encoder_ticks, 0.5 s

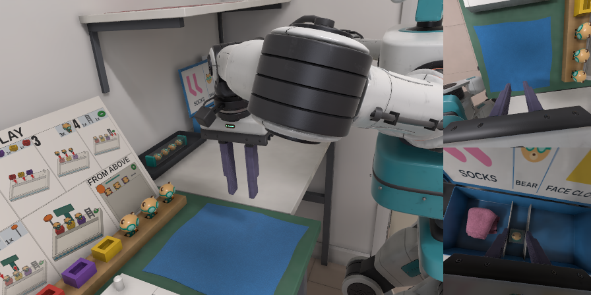R joints 88 47 -85 60 -98 71 -166, 671 -401 54, 38 0 -93, 1 -100 0, 49. L joints 132 62 -123 124 -69 80 -35, 364 248 106, 0 -9 -100, 100 1 0, 33. Torso joints 266. Base. Camera 110 786 459, 44 -80 -40, -89 -45 -8
3044,2578,1086,2732,929,2851,155,49,3547,2752,647,3456,1261,2954,1653,33,266,0,0,2048

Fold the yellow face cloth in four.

3046,2575,1086,2727,930,2855,153,58,3547,2752,647,3456,1261,2954,1653,33,266,0,0,2048
